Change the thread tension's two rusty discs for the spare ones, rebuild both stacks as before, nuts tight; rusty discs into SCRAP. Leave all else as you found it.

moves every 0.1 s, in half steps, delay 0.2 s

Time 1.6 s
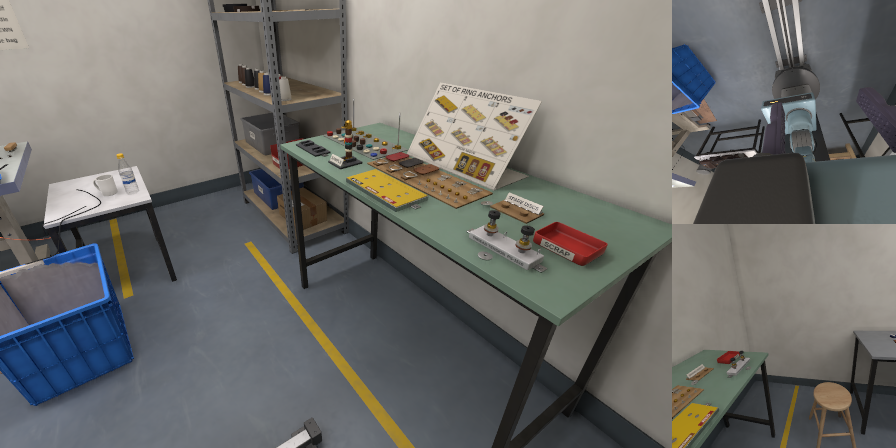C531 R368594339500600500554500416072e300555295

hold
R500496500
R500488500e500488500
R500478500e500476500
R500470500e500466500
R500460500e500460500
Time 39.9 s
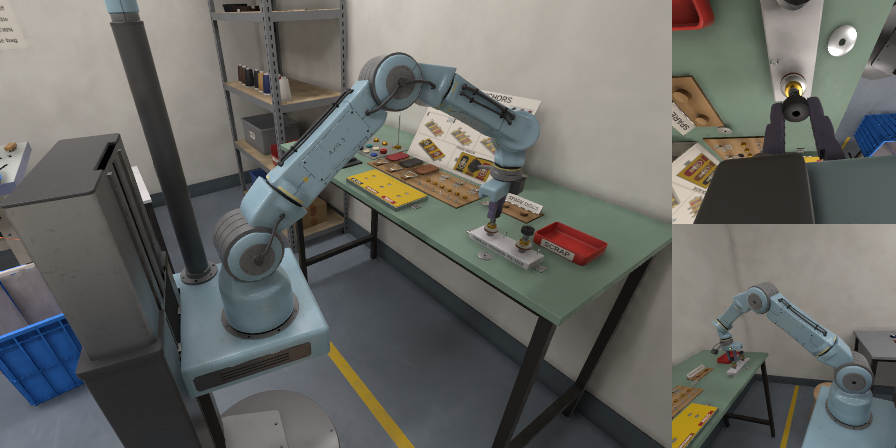C531 R598618446500600500433500426024e525535427

R489502504501386502500
R488502502499388503500
R489502499498390501500
R490502497500390500500
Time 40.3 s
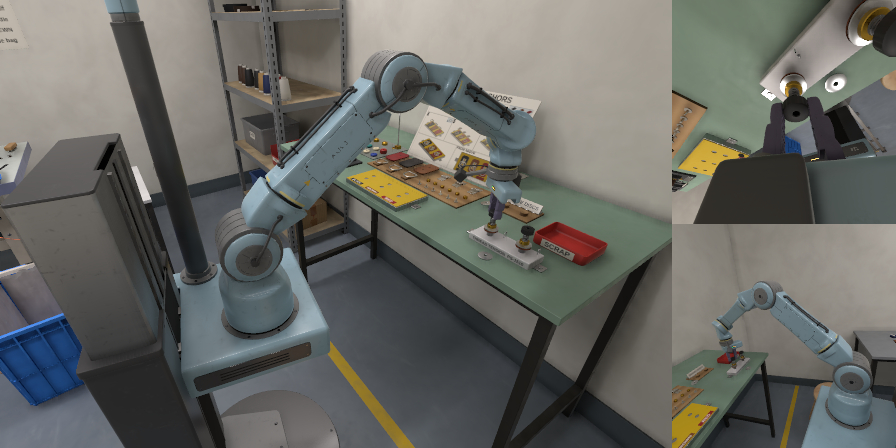C531 R596618446500600500500500400024e526533420

R489500493501388502500
R491496492501388502500
R495492491500404500500
R498492494500446500500
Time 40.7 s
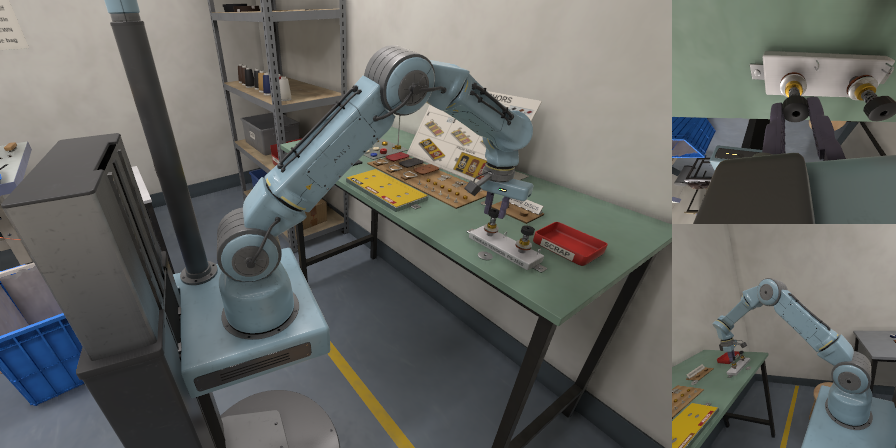C531 R594618445500600500580500440024e528532413

R499496498500482500500
hold
hold
R498486501500518500500
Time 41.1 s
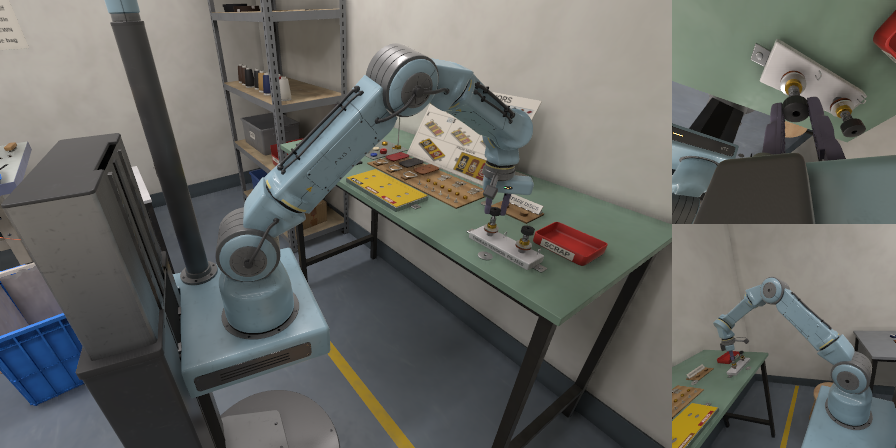C531 R593617444500600500596500472024e528531409

R489472499500532500500
R468476498500538500500
R448496497500538500500
R442528497500538500500
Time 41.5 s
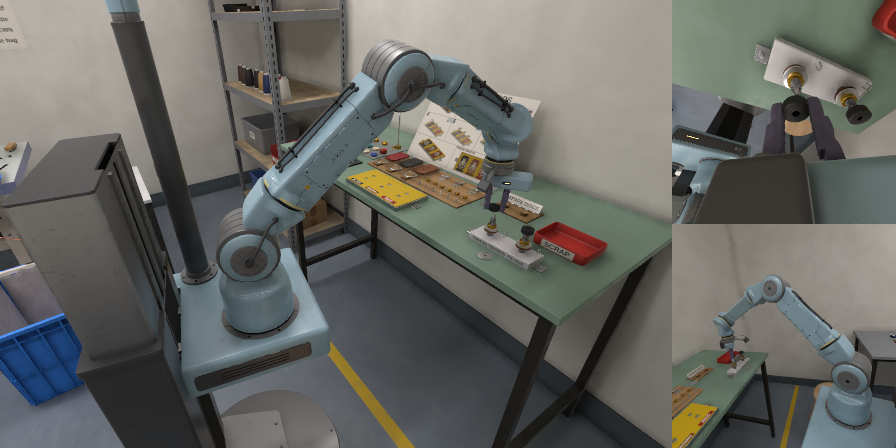C531 R591613444500600500590500457024e526530410

R446558497500538500500e487490505
R466584499500536500500
R482592498500538500500
R492576501500538500500
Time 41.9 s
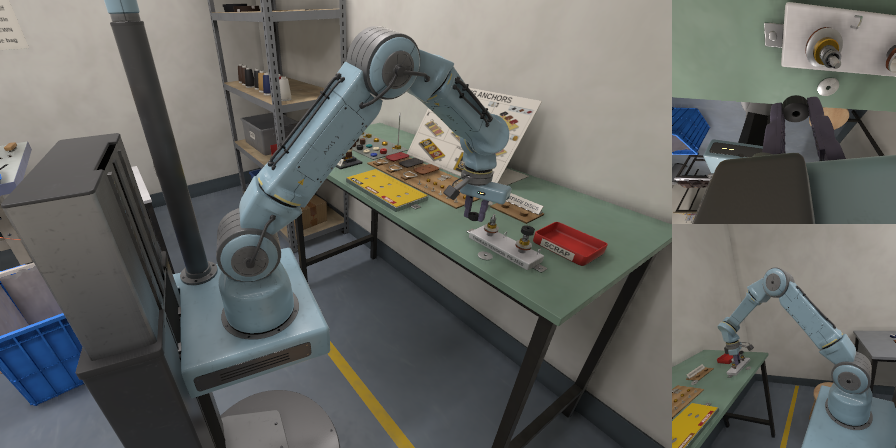C531 R580621444500600500575500433024e520525411

R496554499500534500500
R500528500500522500500
R500512500500508500510
R500504500500500500509
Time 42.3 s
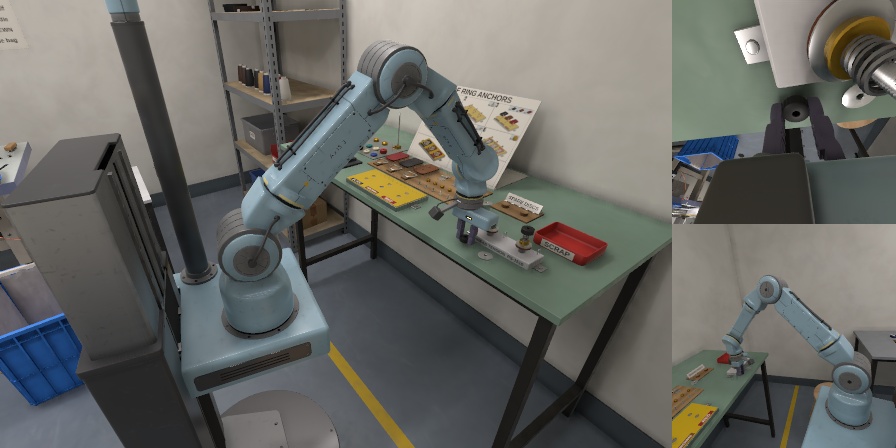C531 R578635444500600500557500418024e525530415

hold
hold
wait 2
R500484500
R499464503500500500508
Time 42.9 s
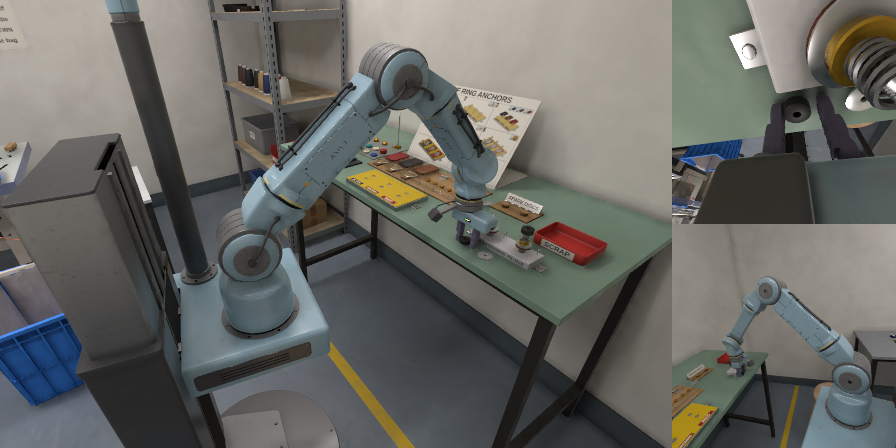C531 R578637444500600500554500416033e525530416

R501434504
R508414504
R523404507
R541414509
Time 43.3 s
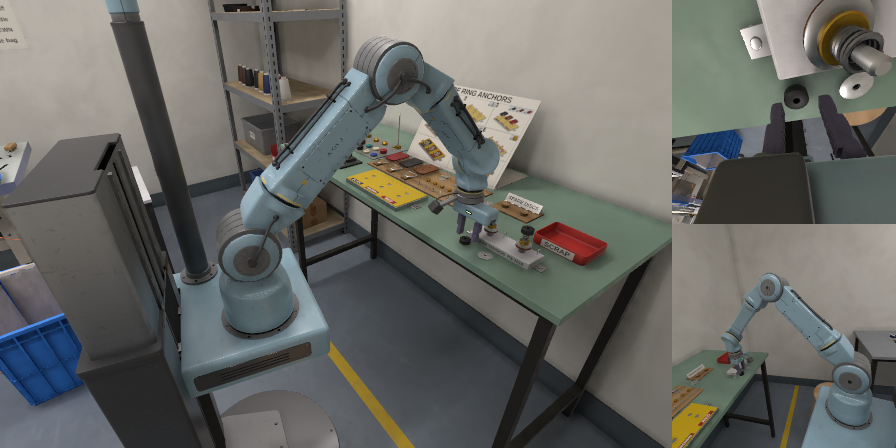C531 R578629444500600500554500416040e522527415

R557446512
R561486513
R548532511
R530558507
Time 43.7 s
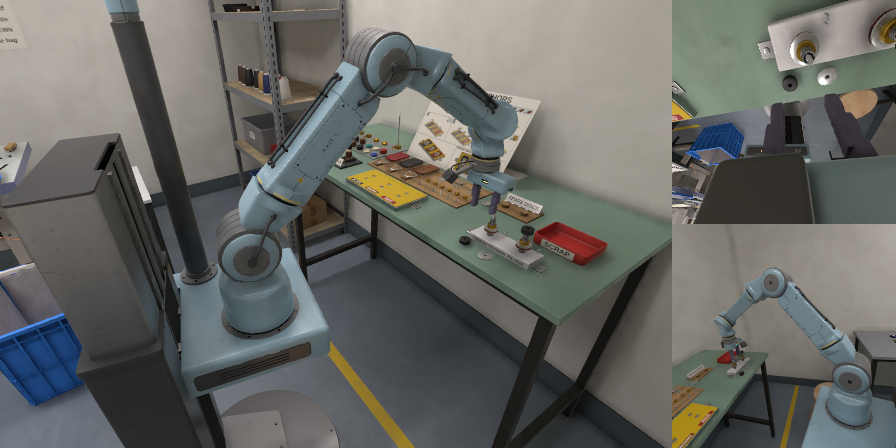C531 R586611446500600500554500416041e520525414

R514558504
R504542501499500498500
R498522501
R498506501
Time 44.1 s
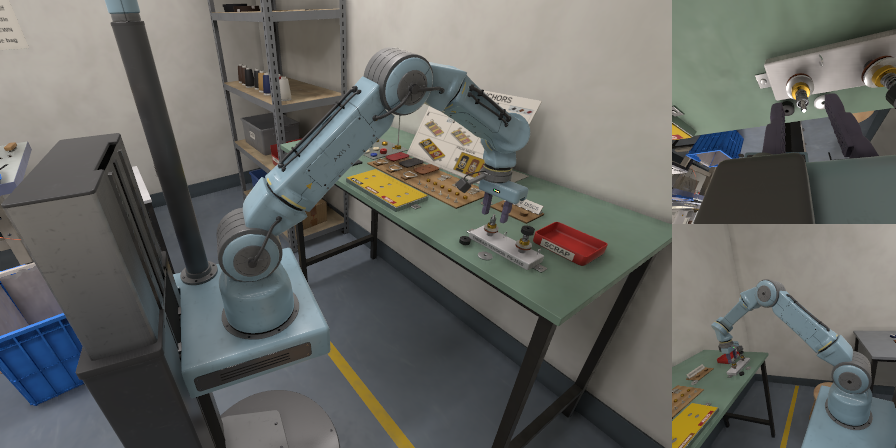C531 R594621448499600500554501416041e528533416

R500500500
hold
R500502500
R500514500
R501526497500502500495
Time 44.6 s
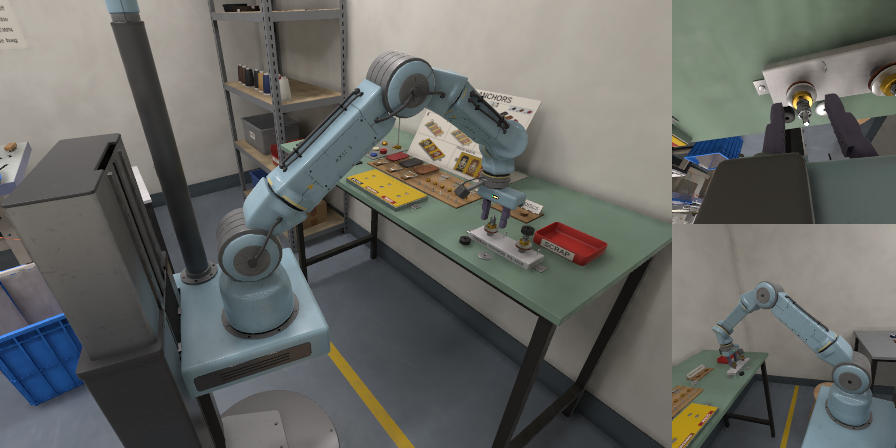C531 R594623448500600500554500416041e529534417

R503520497
R502508495500500500500
hold
hold
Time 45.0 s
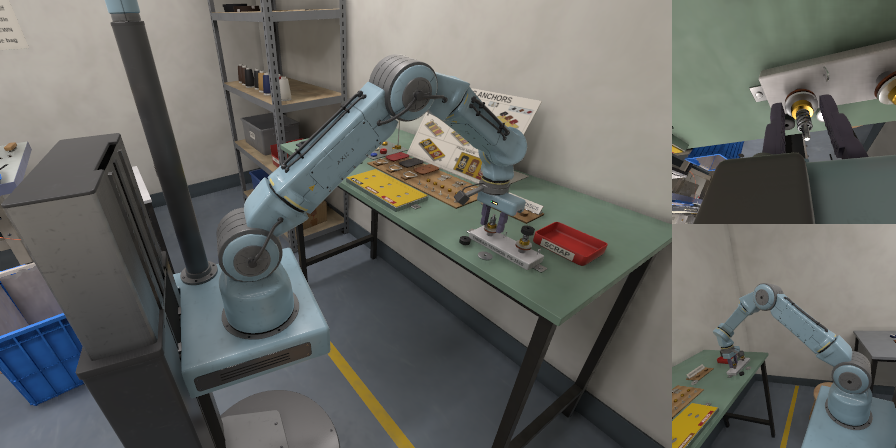C531 R594627447500600500553500415036e530536417

R500498500500500500495
hold
R500500500500500500495
hold
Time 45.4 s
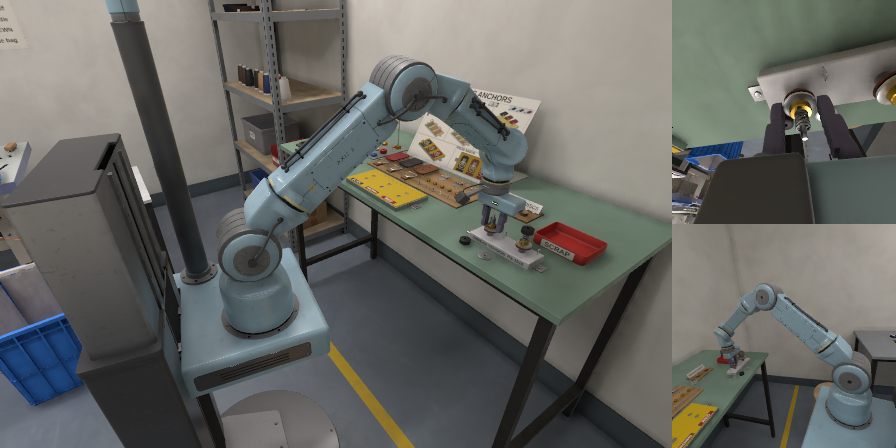C531 R594627447500600500554500416033e530536417

hold
hold
R500486500
R500470500
R500454500
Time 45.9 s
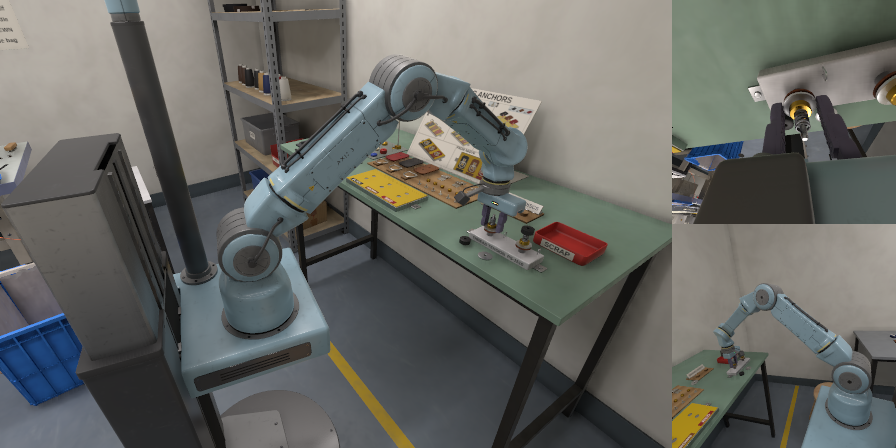C531 R594627447500600500554500416033e530536417

R500450500
R500454500
R500468500
R500486500
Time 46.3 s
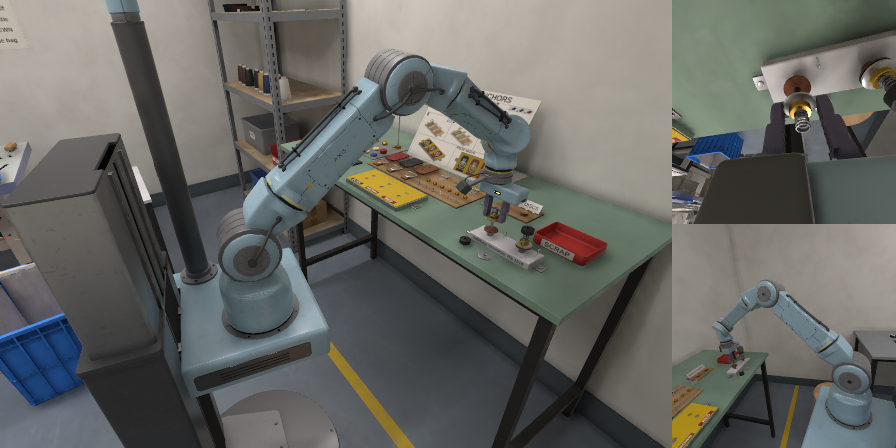C531 R594619447500600500554500416033e527533416

R500496500
hold
hold
R506494506
R513490514
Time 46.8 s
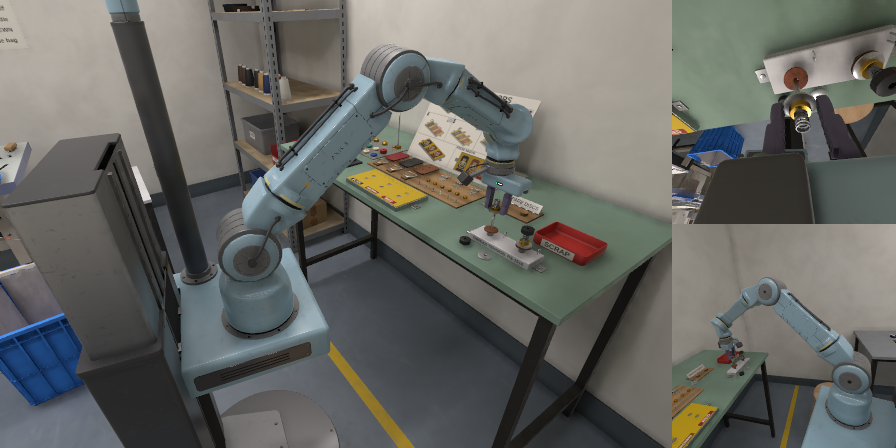C531 R594615447500600500554500416033e526531416

R521494524
R527500531
R533506535
R533514533
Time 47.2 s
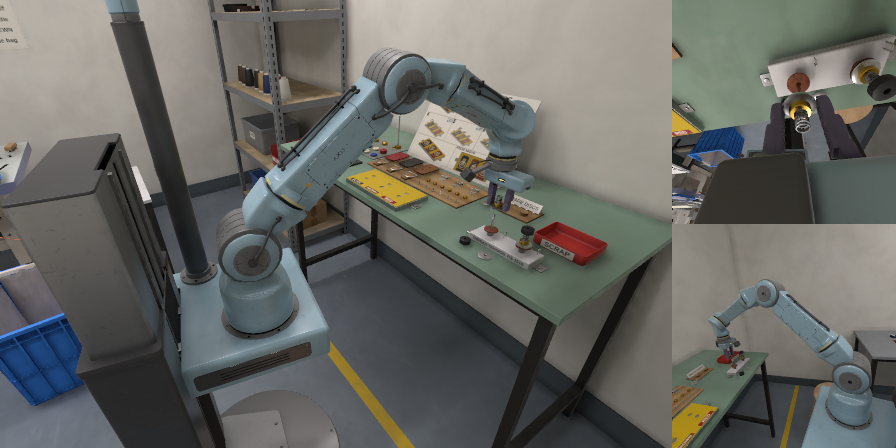C531 R597613450500600500554500416033e528533417

R527532529
R521548524
R515560518
R510564511
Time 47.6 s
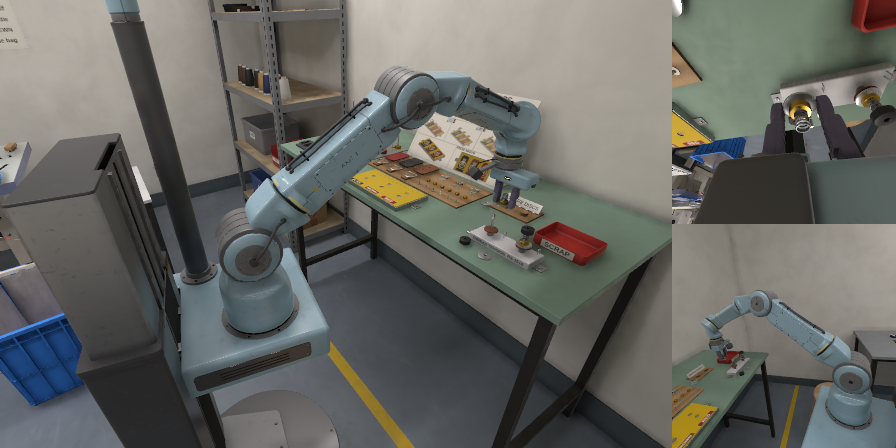C531 R603617457500600500554500416033e533542422

R506560504
R503552501
R500540500
R500528500
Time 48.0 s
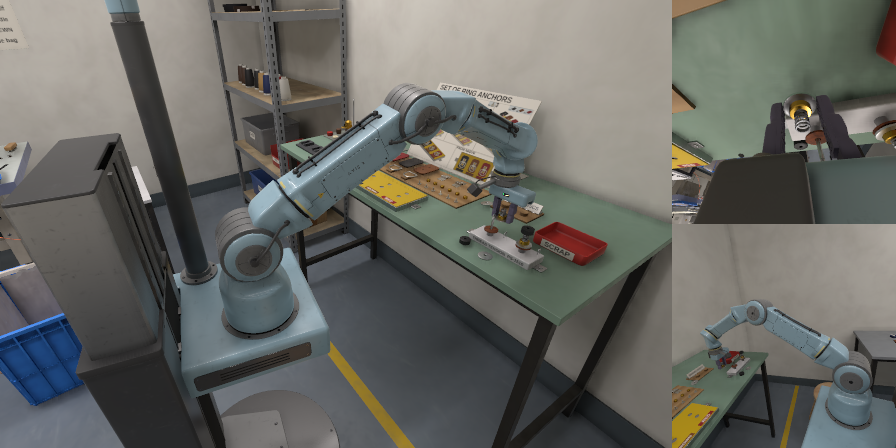C531 R606630459500600500554500416033e538550425

R500516500
R500508500500500500510
R500504500500500500505
hold
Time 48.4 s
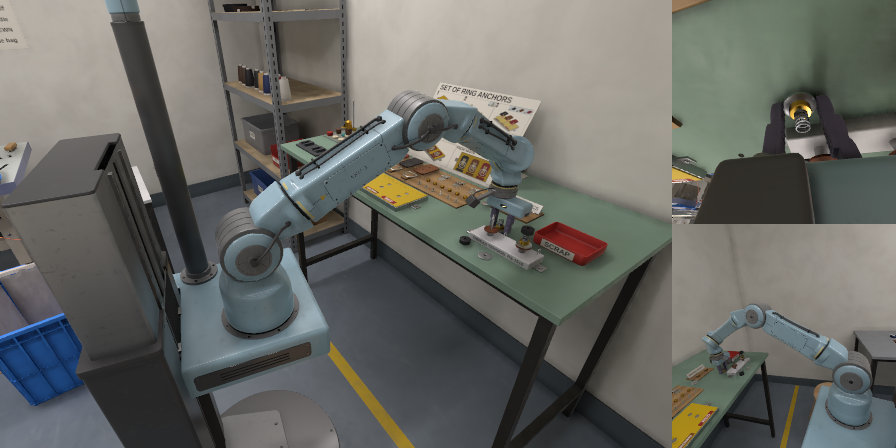C531 R606636460500600500554500416033e539553426

hold
hold
hold
R498490501
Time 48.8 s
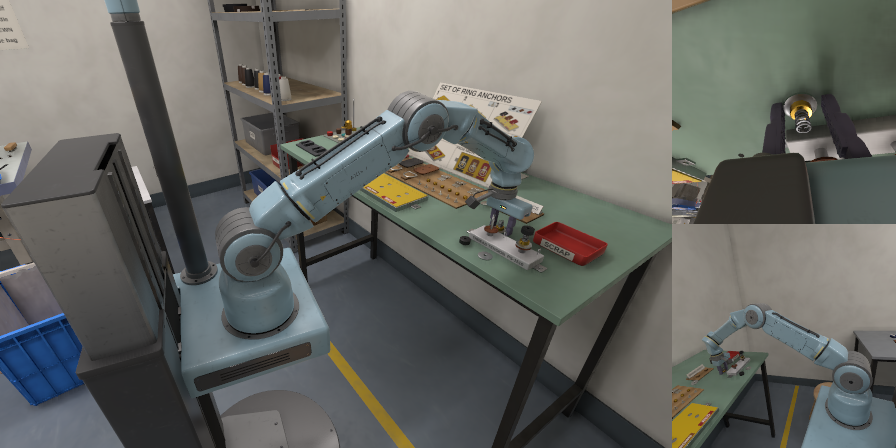C531 R606637460500600500554500416038e539553426

R497480503
R499464503
R500450500500500500504
R494424494
R487406486
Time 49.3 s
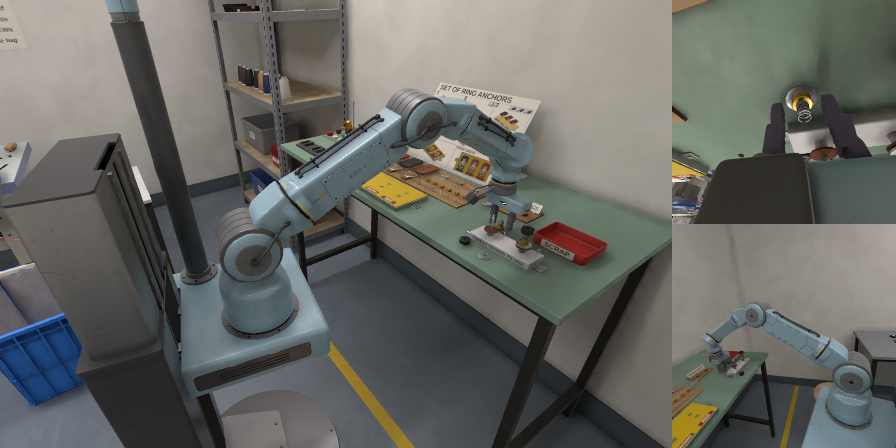C531 R605634460500600500554500416038e538551426

R473416469
R460444457
R454484452
R459520459
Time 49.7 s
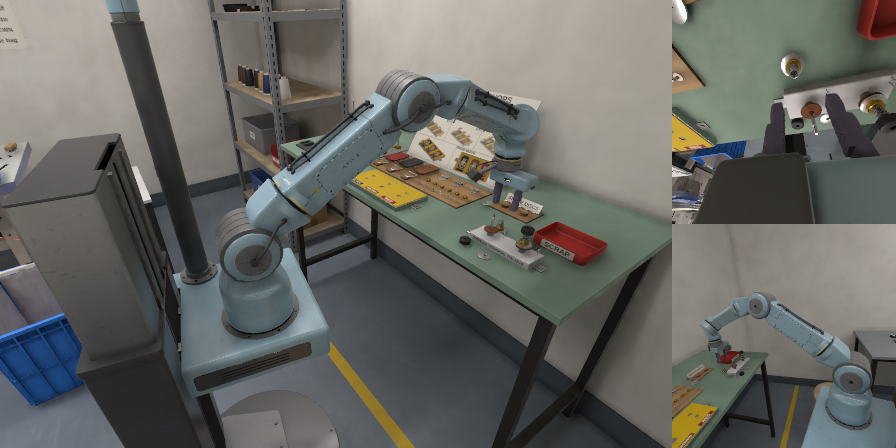C531 R602616457500600500554500416042e532541422

R474556473
R488572489
R497566497
R499542498500500500494
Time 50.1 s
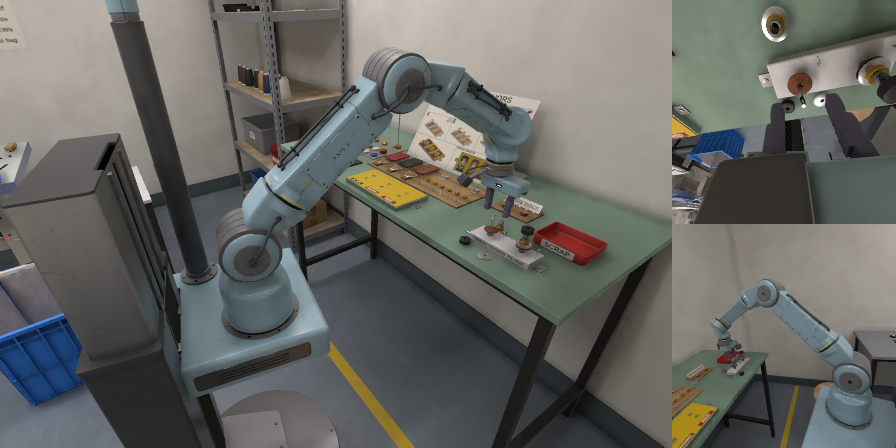C531 R594618448500600500554500416042e527533417

R501520497
R503506497
R503500497
hold
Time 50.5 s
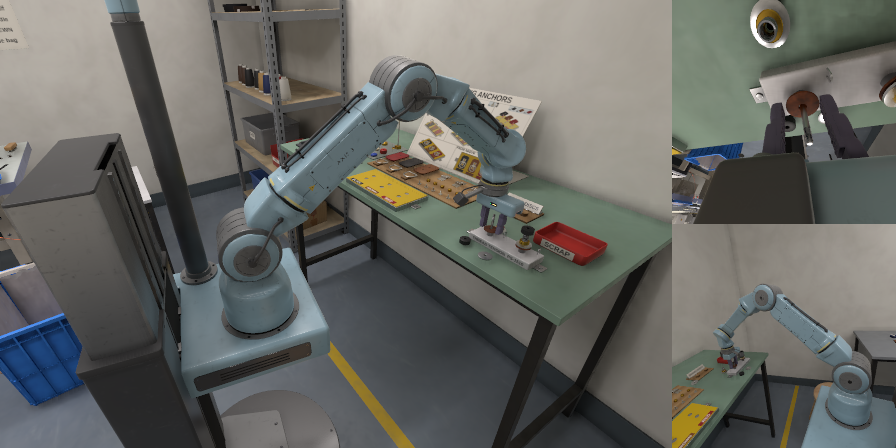C531 R594629448500600500554500416036e530536418

hold
R500500500500500500494
hold
hold
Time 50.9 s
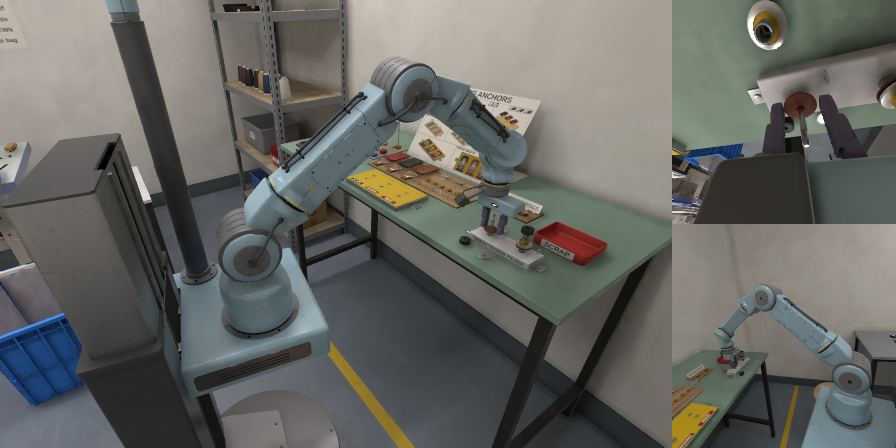C531 R594629447500600500554500416036e530536417

R500500500500500500494
hold
hold
hold
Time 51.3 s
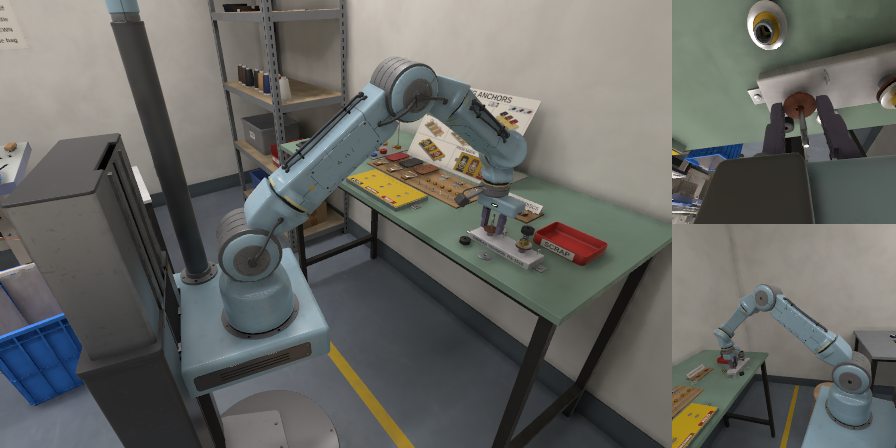C531 R594629447500600500554500416033e530536417

hold
R500478500
R500456500
R500438500
R504436499500500500500
R524452496501506497500
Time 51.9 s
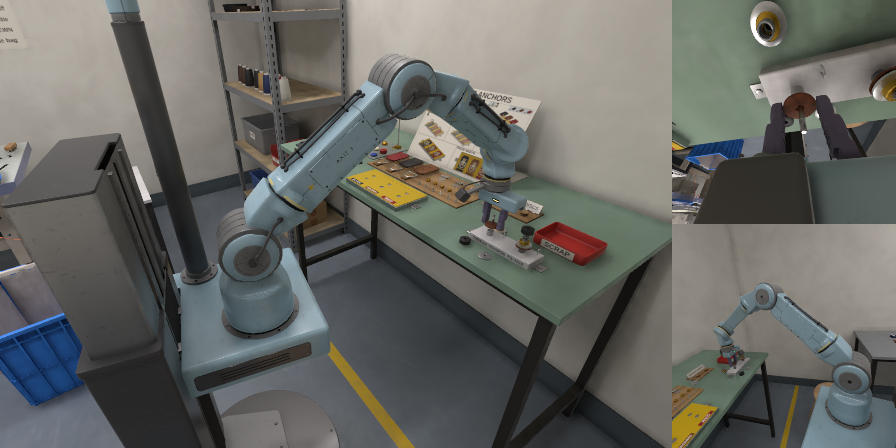C531 R594624447500600500554500416033e529535417

R548476492504512494500
R580496485506516492500
R599500481503516490500
R604506481504514492500
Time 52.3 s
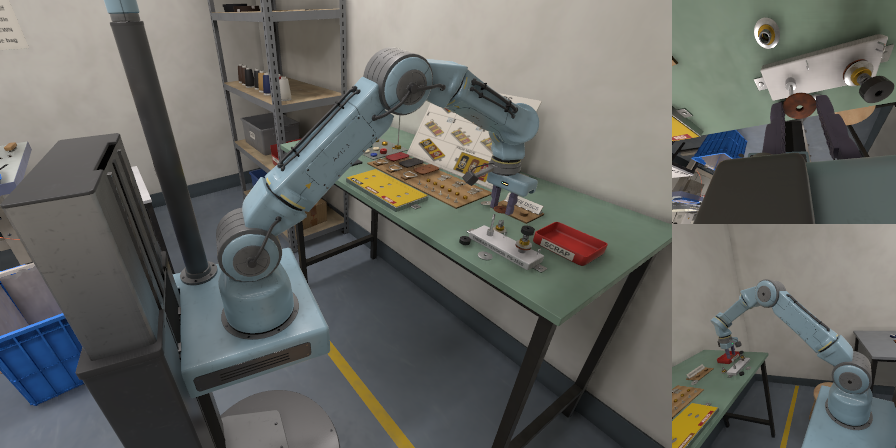C531 R599614446502600501550500413033e528534416

R600510483504514492500
R591522482503514490500
R580544485503514490500
R556554491503516490500
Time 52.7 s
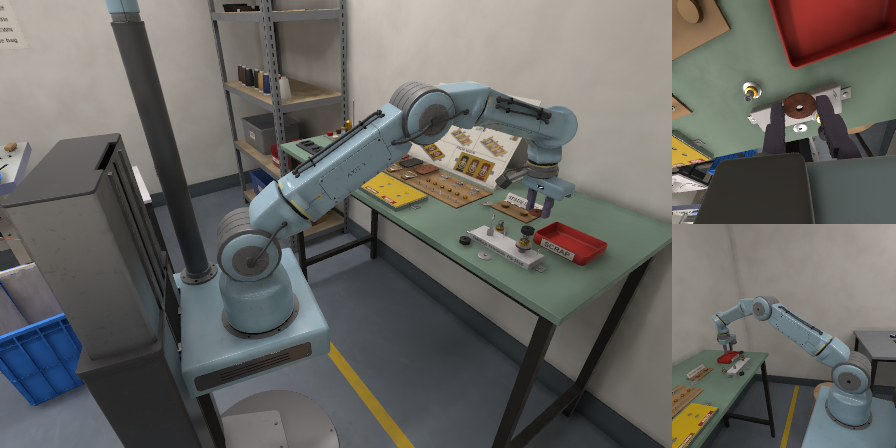C531 R621615442508600504540500408033e540549416

R530548496503516490500
R510528499504512492500
R504514499
hold
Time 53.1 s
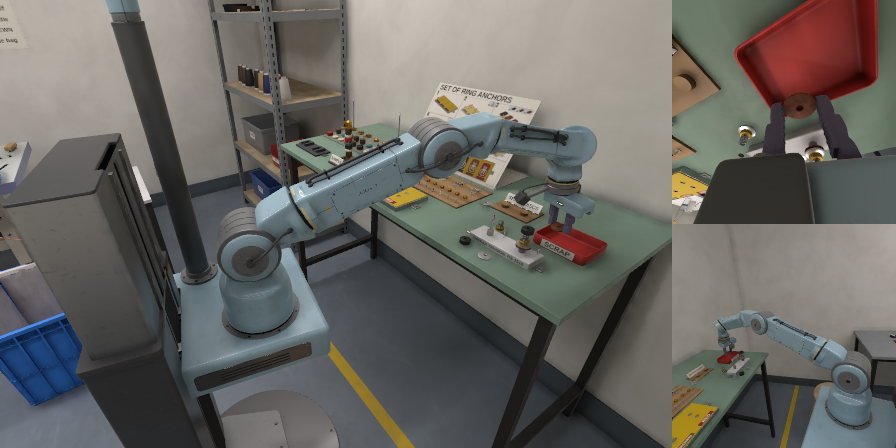C531 R633625440515599504529500404033e548564416

hold
hold
R503518501
R507536502
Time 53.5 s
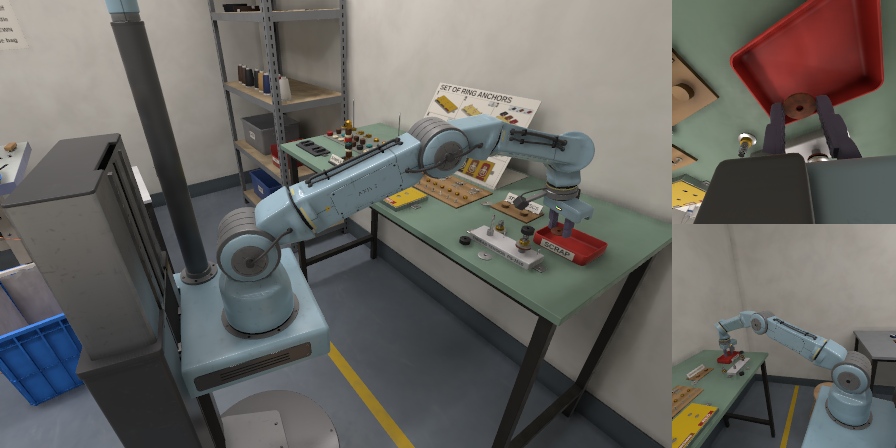C531 R634626440516599505527500404033e548563416

R509546501500498500500
R506538500499498498510
R504522501499500498505
hold
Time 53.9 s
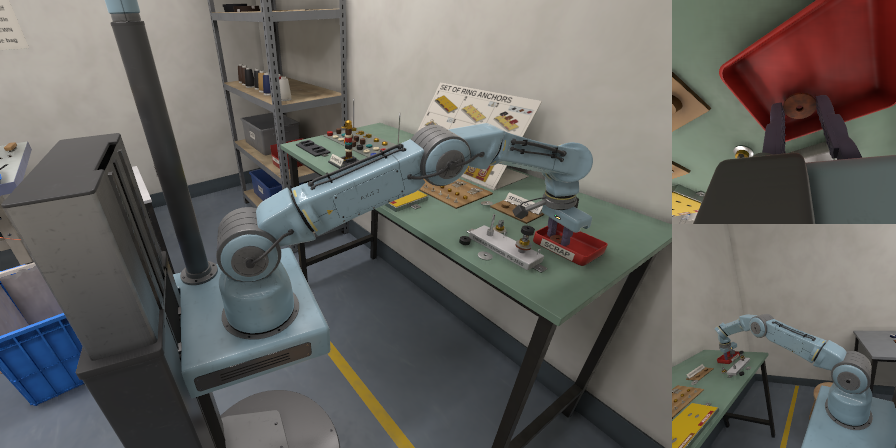C531 R635633440517598505528500404033e549568416

hold
hold
hold
R498490501
R494480502
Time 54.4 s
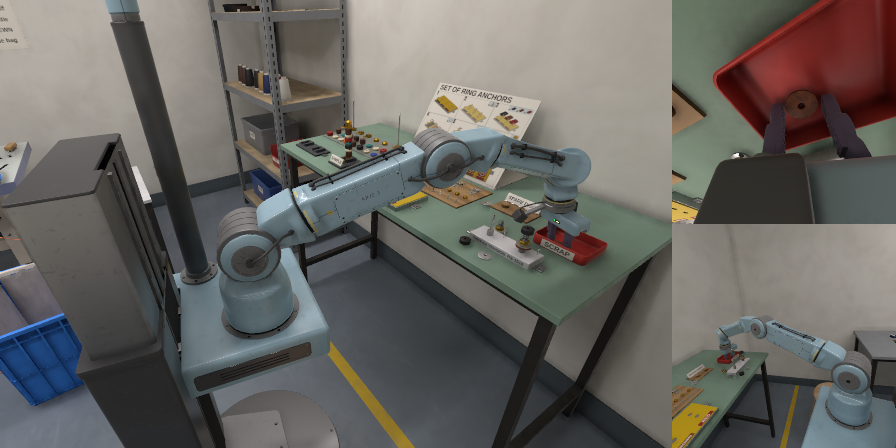C531 R635635440517598505527500404038e550569416

R492466501
R491452499501498502504
R487428498499492503500
R480418496498486505500
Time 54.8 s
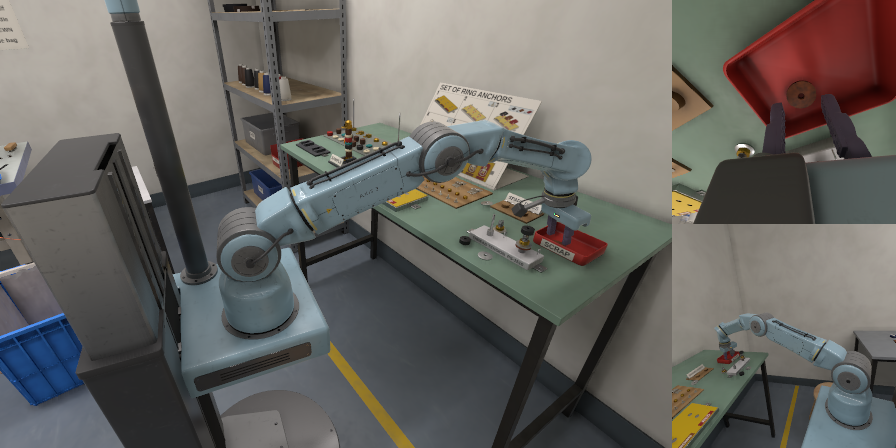C531 R634630440517598505528500404038e548566416

R458430493498482507500
R436458486498482507500
R420480483498482505500e450404473
R412492484498484505500e448412471
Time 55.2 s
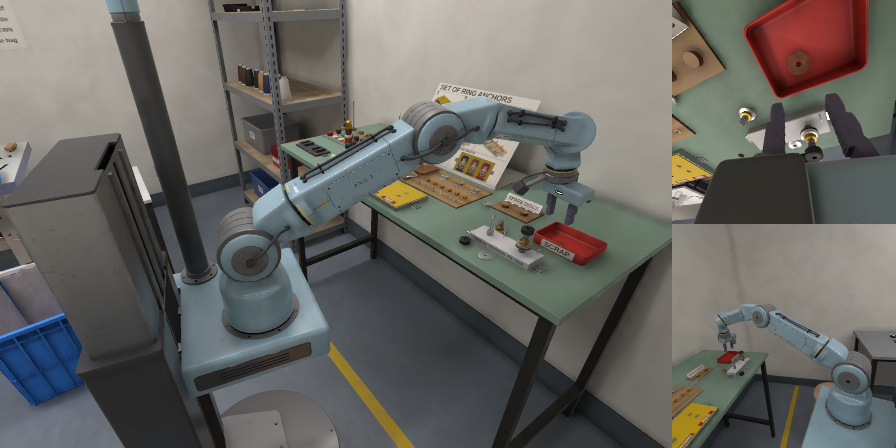C531 R627615439513599505538500407042e544556415

R407500481498486505500
R398500480496484508500
R389502479496482508500
R395510479496482508500
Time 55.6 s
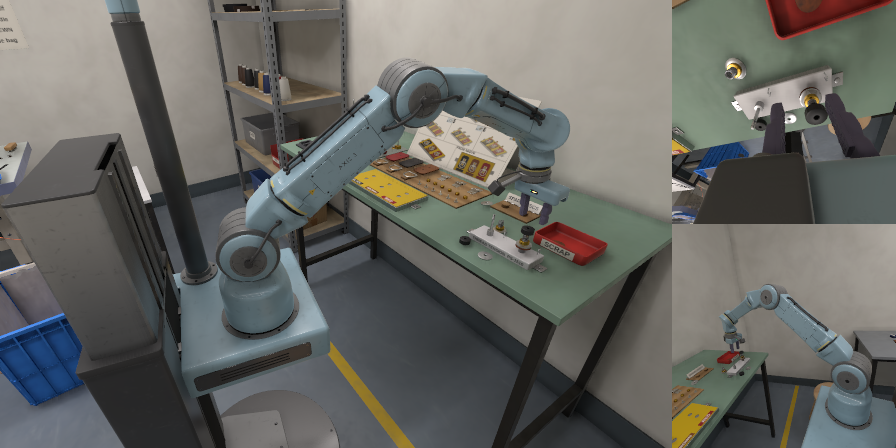C531 R608613435509599505548500412042e533536409

R418526482496482506500
R443550488496480506500
R466562495496480508500
R484554497496482508500
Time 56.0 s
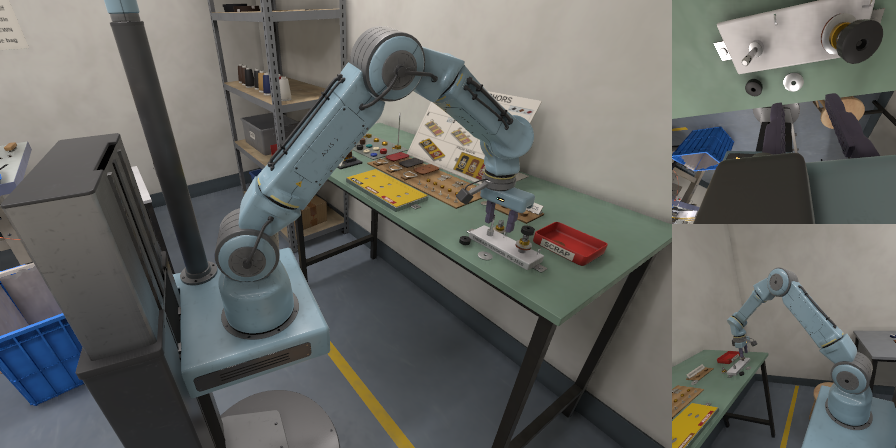C531 R588617431504600503560499420042e521524405

R496534499495486504500
hold
R500502500500498500500
hold
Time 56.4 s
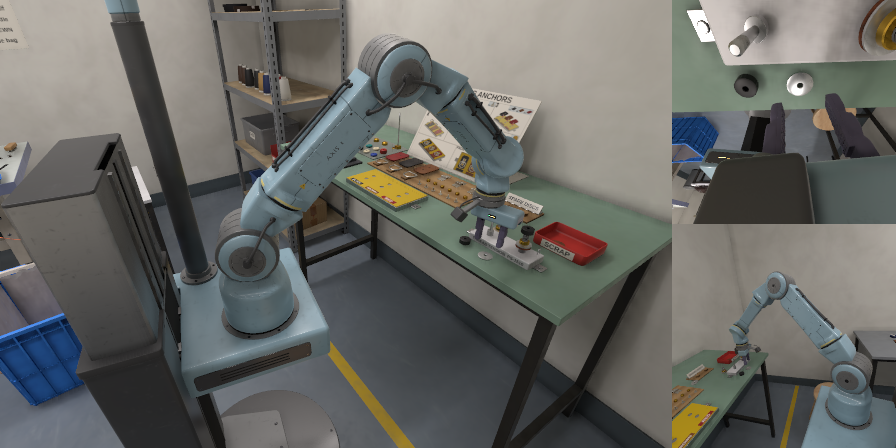C531 R585627431500600500569500428042e524527406

R500500500
R500506500
R501516497
R501526497
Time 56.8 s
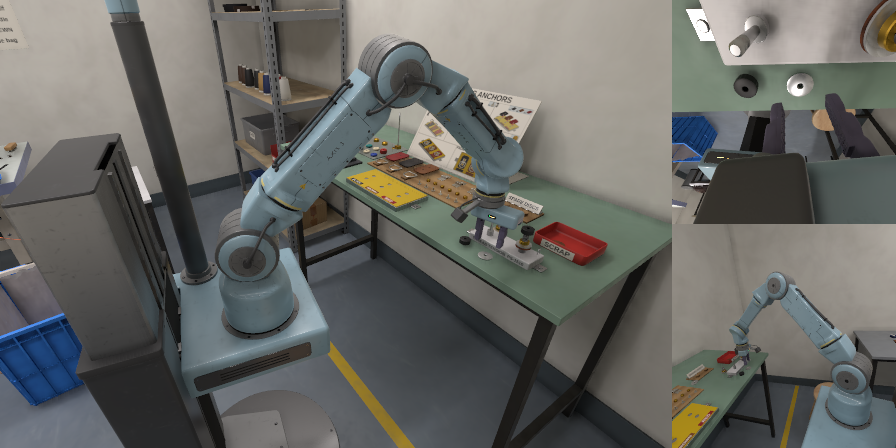C531 R585627431500600500569500428042e524527405

R501536497
R500540500
R500532500
R500518500500500500495
